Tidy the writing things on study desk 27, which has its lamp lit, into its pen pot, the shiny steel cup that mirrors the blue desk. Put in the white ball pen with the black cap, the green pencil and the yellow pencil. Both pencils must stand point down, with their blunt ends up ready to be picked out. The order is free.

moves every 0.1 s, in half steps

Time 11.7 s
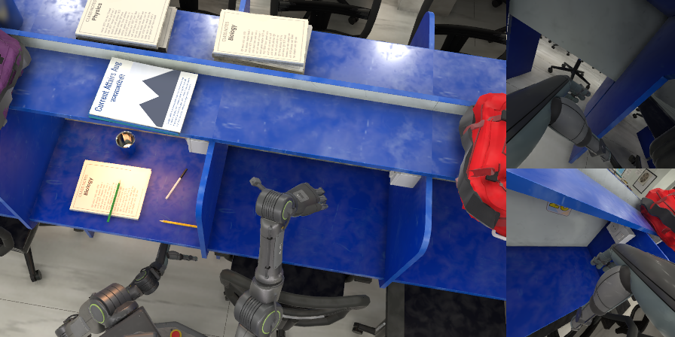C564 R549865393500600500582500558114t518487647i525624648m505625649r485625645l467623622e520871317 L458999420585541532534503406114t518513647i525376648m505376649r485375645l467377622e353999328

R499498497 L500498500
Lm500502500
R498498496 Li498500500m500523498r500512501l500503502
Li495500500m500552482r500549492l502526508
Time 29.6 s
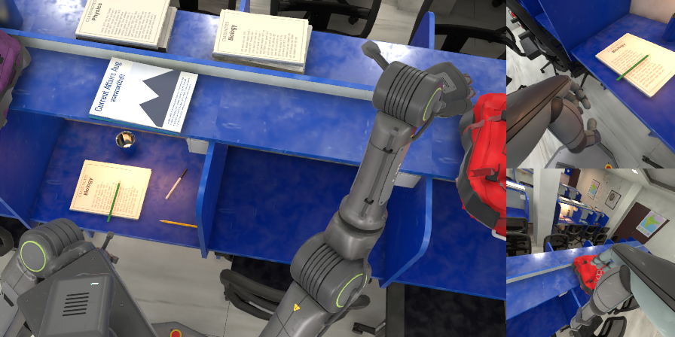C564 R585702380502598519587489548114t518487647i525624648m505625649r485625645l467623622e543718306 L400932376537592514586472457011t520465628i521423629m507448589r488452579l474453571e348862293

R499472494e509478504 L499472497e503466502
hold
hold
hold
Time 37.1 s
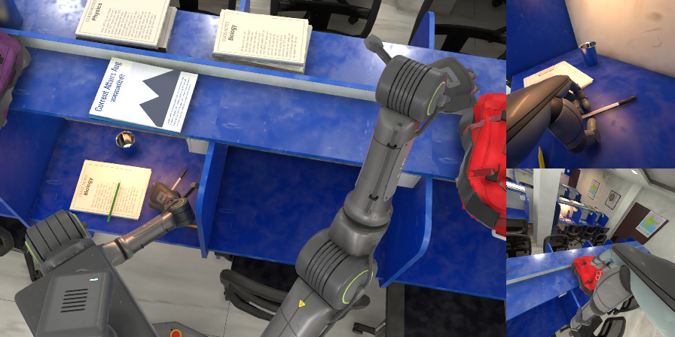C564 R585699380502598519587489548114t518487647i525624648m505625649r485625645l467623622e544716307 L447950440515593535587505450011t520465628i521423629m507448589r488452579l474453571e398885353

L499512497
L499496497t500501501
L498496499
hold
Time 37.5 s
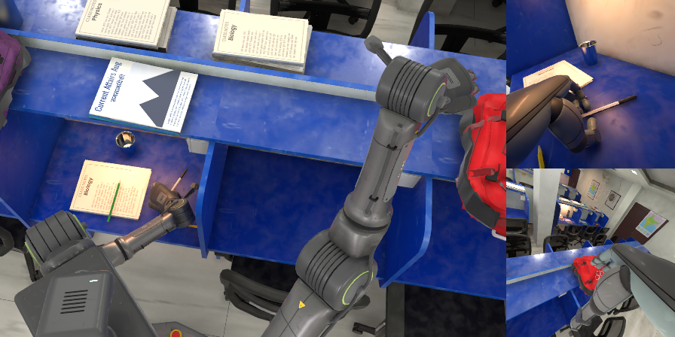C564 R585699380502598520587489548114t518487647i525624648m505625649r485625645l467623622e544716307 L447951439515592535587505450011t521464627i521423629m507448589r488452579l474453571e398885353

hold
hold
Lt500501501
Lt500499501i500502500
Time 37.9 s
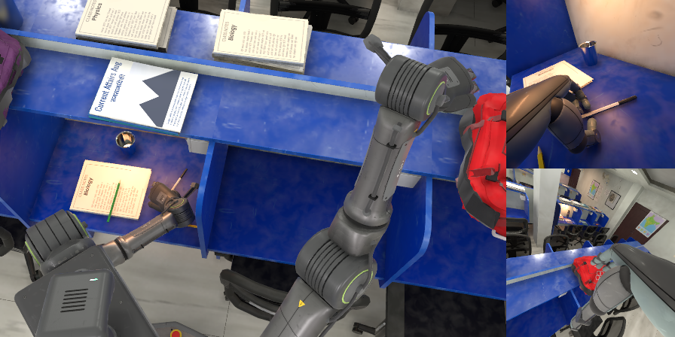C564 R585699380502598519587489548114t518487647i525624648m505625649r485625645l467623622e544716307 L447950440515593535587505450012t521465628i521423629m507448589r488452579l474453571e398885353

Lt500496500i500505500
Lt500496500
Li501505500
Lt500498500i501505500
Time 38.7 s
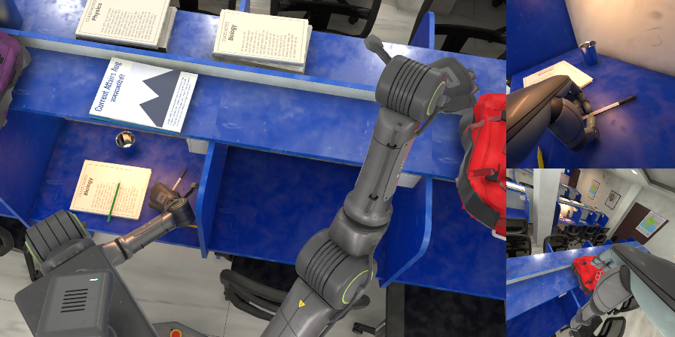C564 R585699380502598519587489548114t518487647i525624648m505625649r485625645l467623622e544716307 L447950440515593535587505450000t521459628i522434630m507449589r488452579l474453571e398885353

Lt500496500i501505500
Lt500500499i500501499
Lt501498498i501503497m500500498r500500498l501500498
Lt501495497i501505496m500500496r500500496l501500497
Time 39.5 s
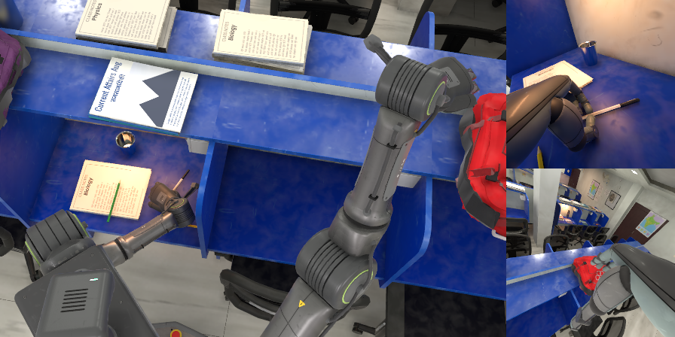C564 R585699380502598519587489548114t518487647i525624648m505625649r485625645l467623622e544716307 L447951440514593535587505450000t520458627i522436630m508448583r488452574l475453566e398885353

L499500497t501498499r500499498l500499498
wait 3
Lt500497499m500499499r500499499
Li501504498m500499498r499499498l500500498
Lt500496499m500499497r499499497l500499497
Lt501495498i501505497m500500497r500499497
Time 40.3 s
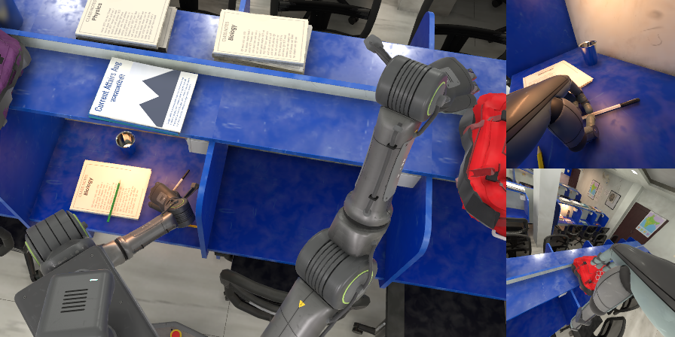C564 R585699380502598519587489548114t518487647i525624648m505625649r485625645l467623622e544716307 L447951440515593535587505450000t521458627i522436630m508447578r488450570l474451563e398885353

Lm500499497r500499497
Lt501494498r500499498l500499499
L497494501m500499498
L494488501499502504500r500499499
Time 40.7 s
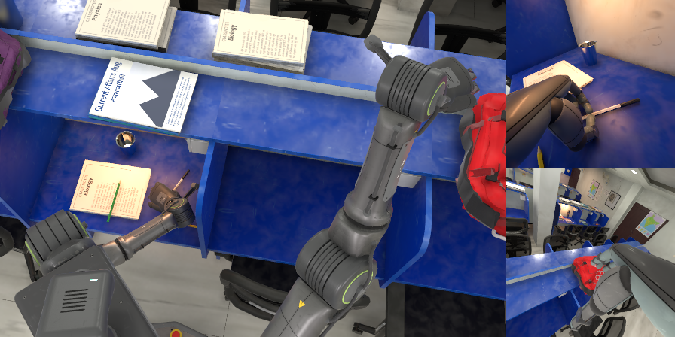C564 R585699380502598519587489548114t518487647i525624648m505625649r485625645l467623622e544716307 L447951440514593535587505450000t521457627i522436630m508446575r488449567l474450561e398885353

L487476506497506508500t501495498
L479462510496510514500t500497499i500503498
L465448517493514522500t500498500i500502499m500501502r500501502l501501501
L456438523491520528500m500501503l501501502
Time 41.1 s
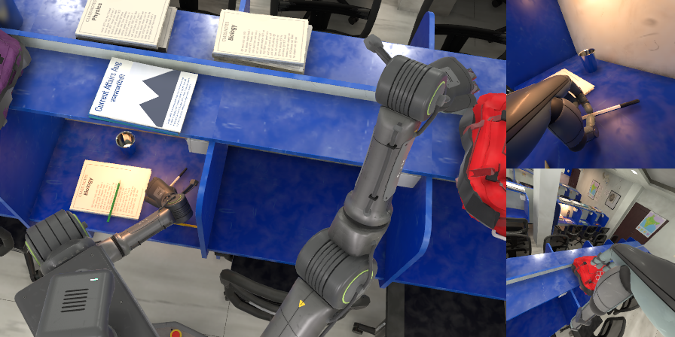C564 R585699380502598519587489548114t518487647i525624648m505625649r485625645l467623622e544716307 L443945442509594532583511445000t521458628i522436630m508447576r488449568l474450562e396885355

L448432528490522534500m500501504r500501503l501501502
L446430531488524536500t501497498
L446428534487526537500i501504498m500500501
L450428536487526537500t501496498m500500499r500500499l500500499
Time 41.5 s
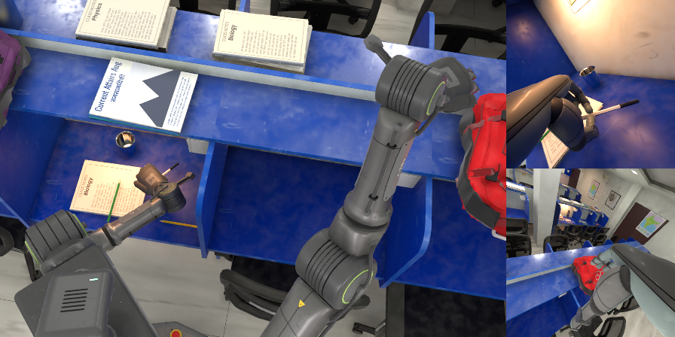C564 R585699380502598519587489548114t518487647i525624648m505625649r485625645l467623622e544716307 L434934447494597525571522433000t521457628i522436630m508447578r488450570l474451563e389883361

L452428536487526537500i501505497m500499498r500499498
L455430535487526537500t501495498m500499497r500499497l500499498
L457432536487526537500i501506497
L458434537487524537500
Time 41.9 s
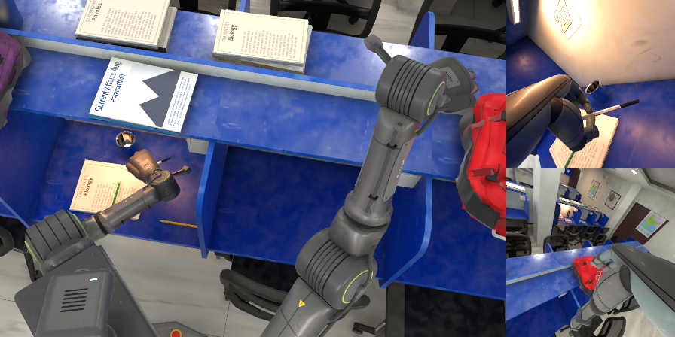C564 R585699380502598519587489548114t518487647i525624648m505625649r485625645l467623622e544716307 L426923453477595520555530422000t521457628i522436630m508446575r488449567l474450561e383879369

L461438537488524536500t500494498m500500499
L464442536488526536500
L467444536487526537500
L468446537487526537500
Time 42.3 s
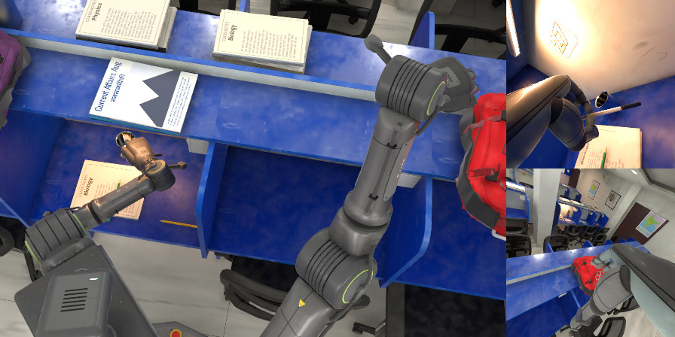C564 R585699380502598519587489548114t518487647i525624648m505625649r485625645l467623622e544716307 L419914459460590517537533413000t520457628i522436630m508446575r488449567l474450561e378876376

L470450538487524537500
L471454536488524536500
L473458537490526537500
L477462535489526538500
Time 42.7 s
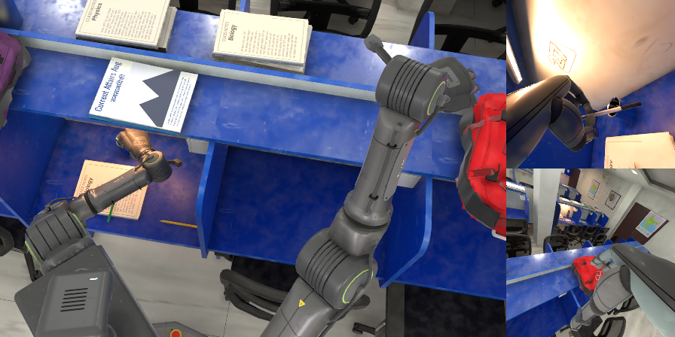C564 R585699380502598519587489548114t518487647i525624648m505625649r485625645l467623622e544716307 L414906465445582518517532407000t520457628i522436630m508446575r488449567l474450561e375872382

L478466536487526537500
L480470534487526537500
L481474536488526536500
L483478532488526536500
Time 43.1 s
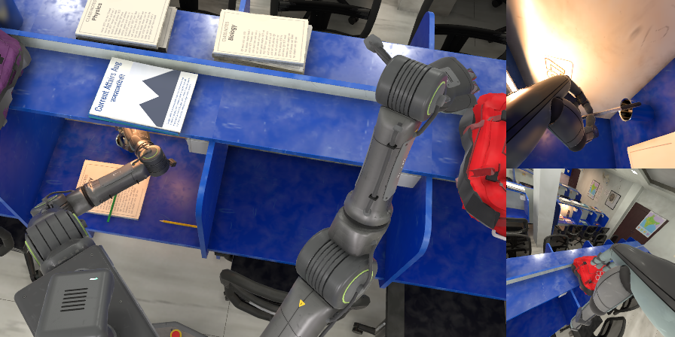C564 R585699380502598519587489548114t518487647i525624648m505625649r485625645l467623622e544716307 L410901472432570521497526404000t520457628i522436630m508446575r488449567l474450561e374869386

L485480533488526536500
L486482532488526536500
L489486531488526536500
L488488528488526536500
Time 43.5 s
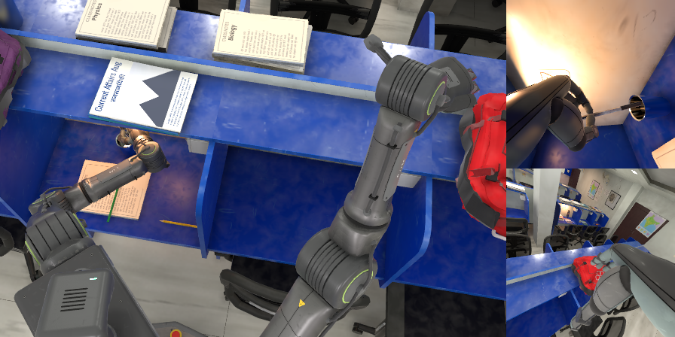C564 R585699380502598519587489548114t518487647i525624648m505625649r485625645l467623622e544716307 L408898478423557528478517404000t520457628i522436630m508446575r488449567l474450561e372868389

L488492528488526536500
L490494527488526536500
L492494523489522531500
L492496519491520528500
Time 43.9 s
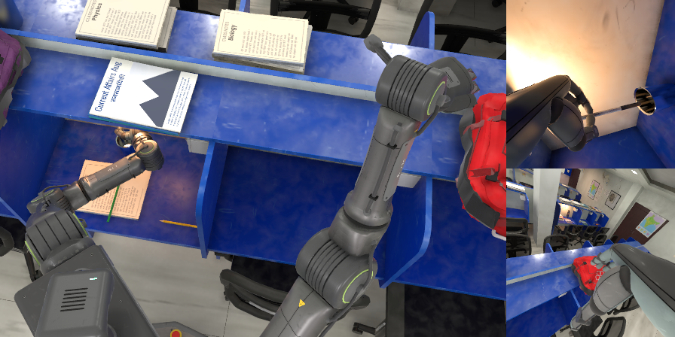C564 R585699380502598519587489548114t518487647i525624648m505625649r485625645l467623622e544716307 L406897483417543535463505407000t520457628i522436630m508446575r488449567l474450561e371867390

L494496513494514520500
hold
Lt502495498i501505497r499499499
Lt502497499i501503498r499500500
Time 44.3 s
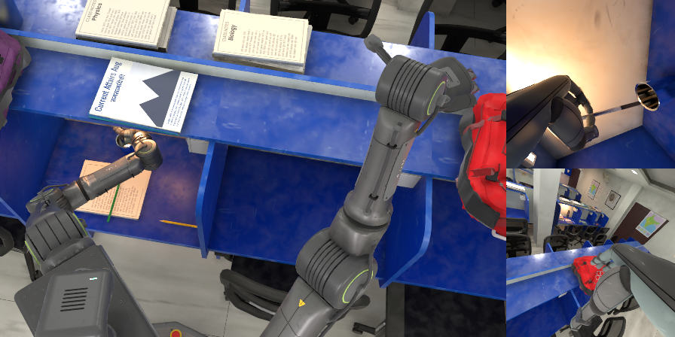C564 R585699380502598519587489548114t518487647i525624648m505625649r485625645l467623622e544716307 L405897484416538538459500409000t521457628i522436630m508446575r488449567l474450561e371866390

Lm500501502r500501501l501501501
Lm500501503r500501502l501501502
L499498497501500498500t500497499m500501504r500501503l501501502
L499498497505498496500
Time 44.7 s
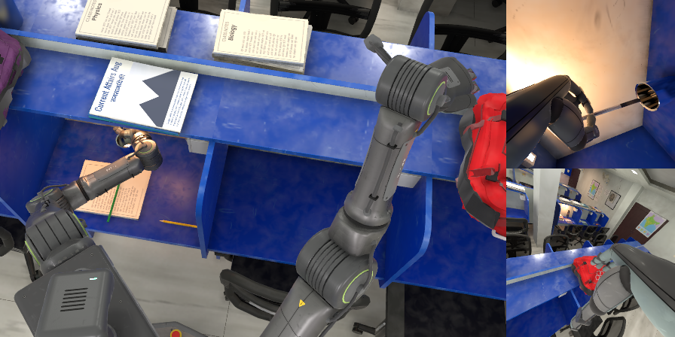C564 R585699380502598519587489548114t518487647i525624648m505625649r485625645l467623622e544716307 L405897484416539538459500409000t521457628i523436630m508448578r488450570l474451563e371866390

L498500496512494493500
L495510497514492490500
L491520499512492486500
L486536503506494484500
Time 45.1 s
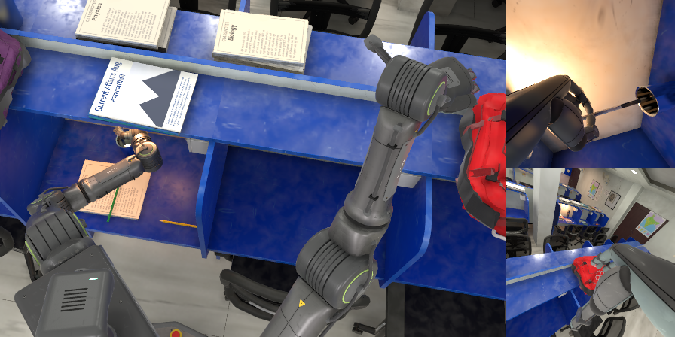C564 R585699380502598519587489548114t518487647i525624648m505625649r485625645l467623622e544716307 L405899485417541537463509408000t521457628i523436630m508448579r488450570l474451563e371867389

L482546502499498483500
L481556504496500481500
L483558503493500481500
L486556503493500481500t501497499l500500501
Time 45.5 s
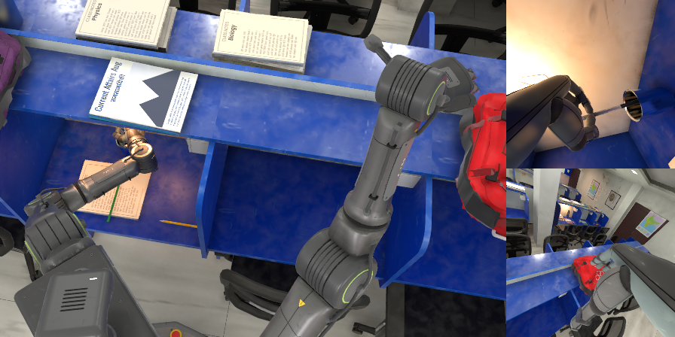C564 R585699380502598519587489548114t518487647i525624648m505625649r485625645l467623622e544716307 L402909485421550536464510407000t521457628i523436630m508448579r488450570l474451563e370867388

L489550502494500484500
L492544502494500487500t501496498i500504498m500500499r500500499l501500500
L494538501495500489500r500499498l501500499
L496532499496500492500t501497499i500503499r500500499
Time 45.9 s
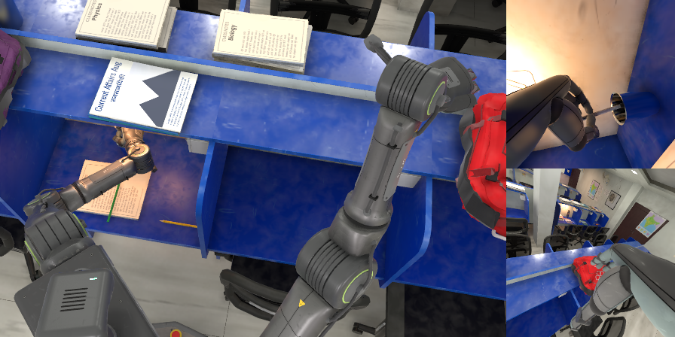C564 R585699380502598519587489548114t518487647i525624648m505625649r485625645l467623622e544716307 L401917486425557534465510407000t521457628i522436630m508448578r488450569l474451563e369867388

L497528498497500493500m500500501
L498524496499500494500r500500501l500500501
L499518497499500494500t500498499i500502499
Lt500499500i500501500m500500499l501500500
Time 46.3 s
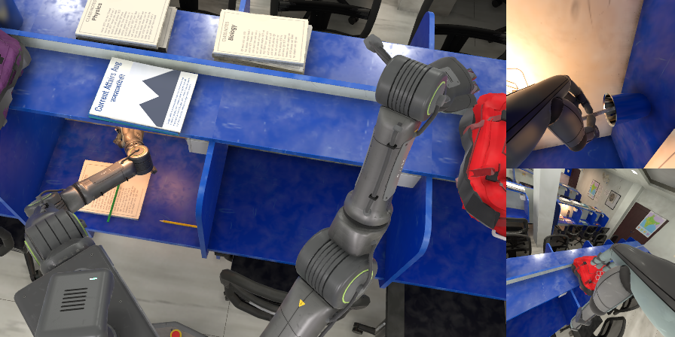C564 R585699380502598519587489548114t518487647i525624648m505625649r485625645l467623622e544716307 L401921486427559533466510407000t521458628i522436630m508448579r488450570l474451564e370867387

Lt500501500i500499500r500500499l500500499
hold
Li500499499
Lt500501500i500499500
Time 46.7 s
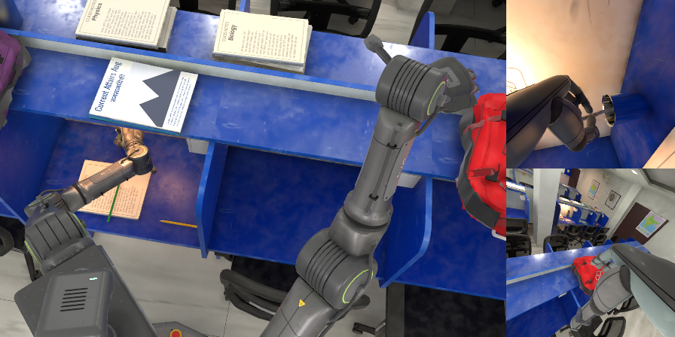C564 R585699380502598519587489548114t518487647i525624648m505625649r485625645l467623622e544716307 L401922486427560533466509406000t521459628i522434630m508448578r488450569l474452563e370867387

Lt500504500i499496500
Lt500506500i499492500m500500502r500501502l501500502
Lt500504500i499493499m500500506r500503504l500500502
Lt500501500m499500507r500503504l501503504
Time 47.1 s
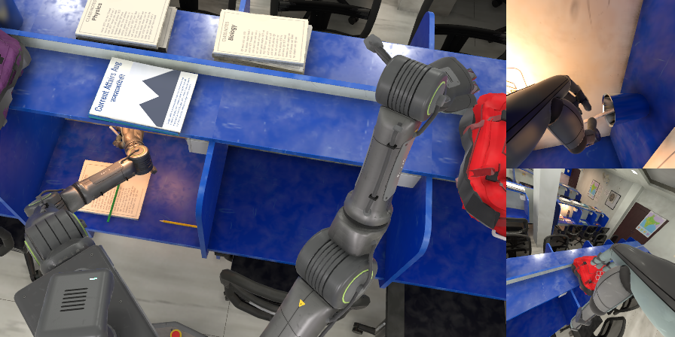C564 R585699380502598519587489548114t518487647i525624648m505625649r485625645l467623622e544716307 L401922486427560533466509407008t521464628i521427630m508448582r488452572l474452565e370867387

Lt500498500m499500507r500502504l501502504
Lm500500503
Lm500500503r500500502l501500502
Li500501500r500500502l500500502
Ll500500502
Lr500499502l500500502
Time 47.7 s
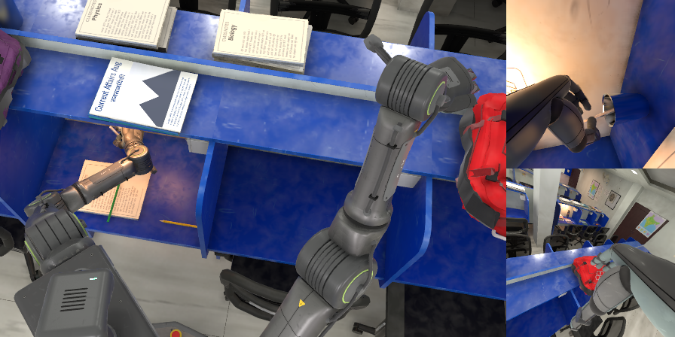C564 R585699380502598519587489548114t518487647i525624648m505625649r485625645l467623622e544716307 L401922486427560533466509407007t521462628i521426630m507448588r488453577l475454570e370867387

Lt500501500i500499500
L506490492t500502500i500498500
L516478487501498498500t500501500i500499500r500499501
L523470477503494495500t500503500i500498500
L524470468506488492500
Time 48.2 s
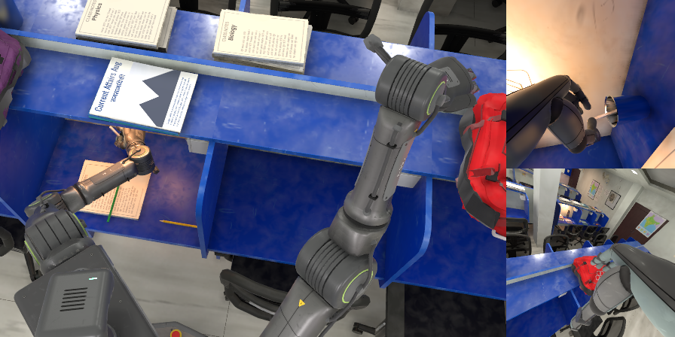C564 R585699380502598519587489548114t518487647i525624648m505625649r485625645l467623622e544716307 L403919484427561532467511406010t521464628i521424630m507448588r488452579l475454571e370868387

L519480460507482486500
L508492455510476481500
L499504451513470477500
L491512448514468476500
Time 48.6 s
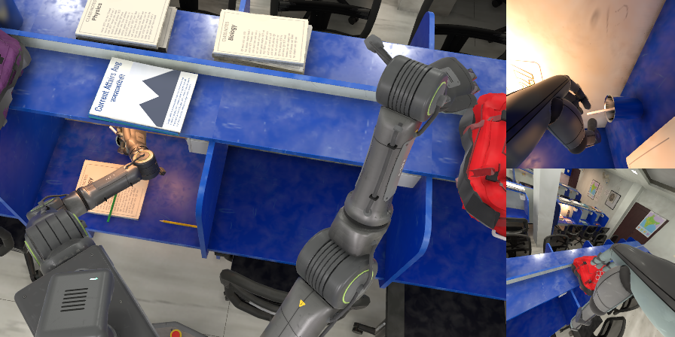C564 R586699380502598519587489548114t518487647i525624648m505625649r485625645l467623622e544716307 L405918477430567526482519404012t521465628i521423630m507448588r488452579l475454571e371870384

L489516447514466476500
L488516446514466476500
L487516448514464476500
L488516446514464476500
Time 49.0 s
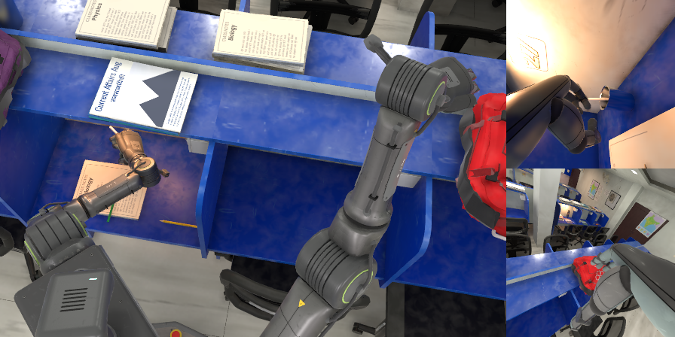C564 R585699380502598519587489548114t518487647i525624648m505625649r485625645l467623622e544716307 L403922468436575519504528404012t521465628i521423630m507448588r488452579l475454571e372872379

L488516446515464474500
L488516446515466474500
L488516446515466474500
L488516446512466474500
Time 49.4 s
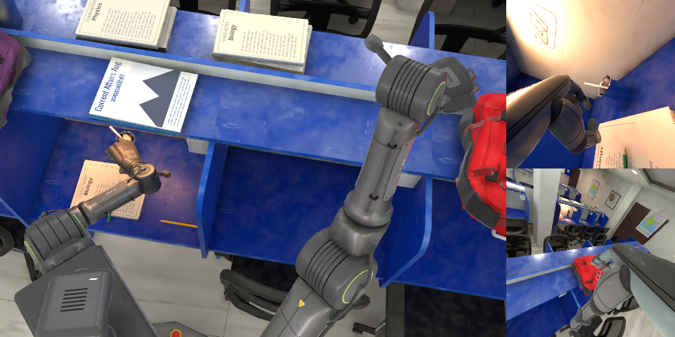C564 R585699380502598519587489548114t518487647i525624648m505625649r485625645l467623622e544716307 L401925460445582514527533410012t521465628i521423630m507448588r488452579l475454571e371874374

L487516448512466474500
L488516449512466474500
L489518447515466474500
L489518447515466474500
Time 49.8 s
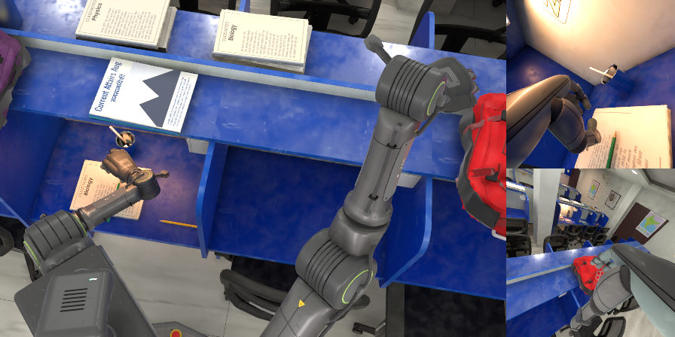C564 R585699380502598519587489548114t518487647i525624648m505625649r485625645l467623622e544716307 L400928451456589511548534419012t521465628i521423630m507448588r488452579l475454571e370875370

L488518446514466476500
L488516449512466474500
L488518449512464474500
L487518451513464473500
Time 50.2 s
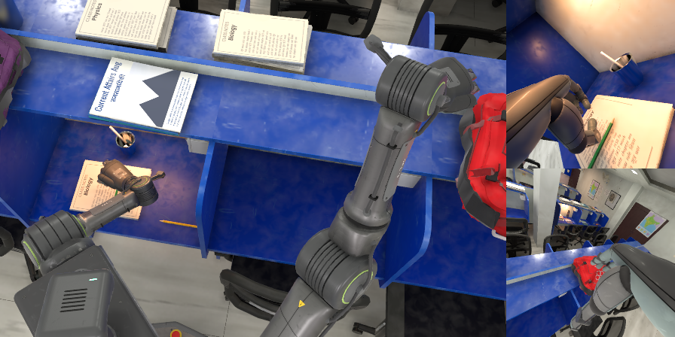C564 R585699380502598519587489548114t518487647i525624648m505625649r485625645l467623622e544716307 L399932443467594511568532433012t521465628i521423630m507448588r488452579l475454571e369876366

L488520449513466473500
L489518452515466474500
L489520452514466476500
L490520453512466474500
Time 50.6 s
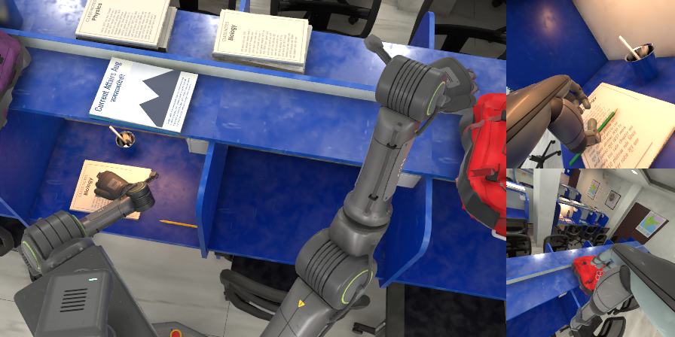C564 R585699380502598519587489548114t518487647i525624648m505625649r485625645l467623622e544716307 L398936436479597514583525450012t521465628i521423630m507448588r488452579l475454571e366876361

L490522453513466473500
L489522455513466473500
L490522457513466473500
L490522460514468476500
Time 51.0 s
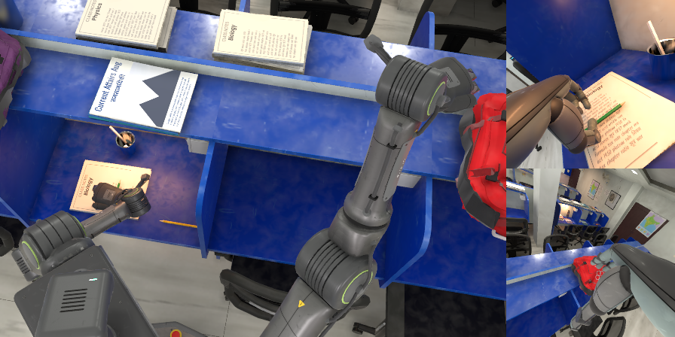C564 R585699380502598519587489548114t518487647i525624648m505625649r485625645l467623622e544716307 L397940429491598518594515469012t521465628i521423630m507448588r488452579l475454571e364876357

L491520463512470479500
L495518468510474481500
L497512476507482486500
hold
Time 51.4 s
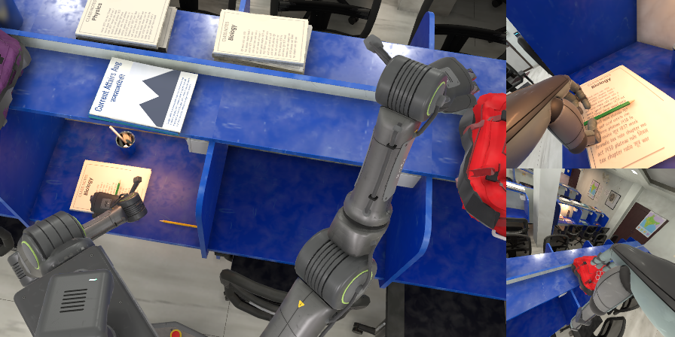C564 R585699380502598519587489548114t518487647i525624648m505625649r485625645l467623622e544716307 L396943425498597523598506483012t521465628i521423630m507448588r488452579l475454571e361875353

hold
hold
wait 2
L501502498
L501508498
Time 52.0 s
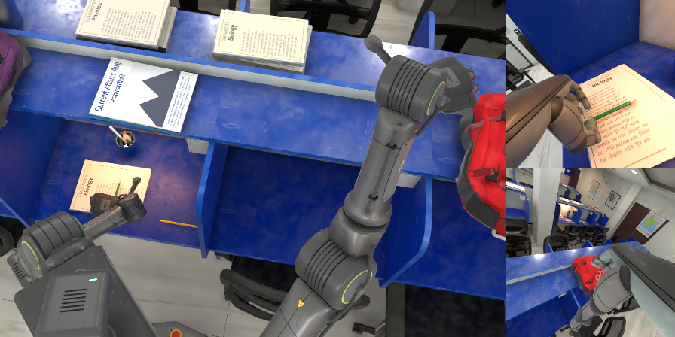C564 R585699380502598519587489548114t518487647i525624648m505625649r485625645l467623622e544716307 L396943425498597523598506483012t521465628i521423630m507448588r488452579l475454571e361875352

L501512498
L501514498
L499512497
L499512497
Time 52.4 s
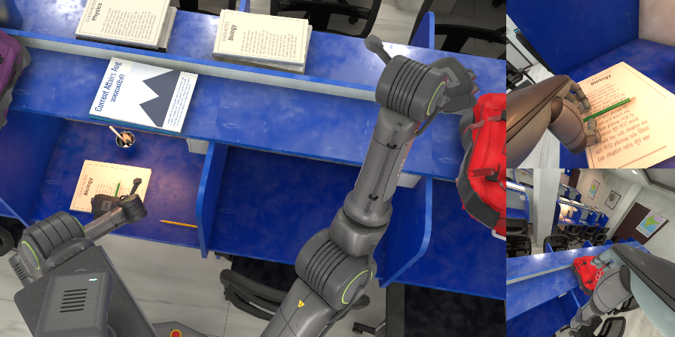C564 R585699380502598519587489548114t518487647i525624648m505625649r485625645l467623622e544716307 L396946425498597523598506483012t521465628i521423630m507448588r488452579l475454571e362876352

L499510497
L499510497
L498510499
L498510499
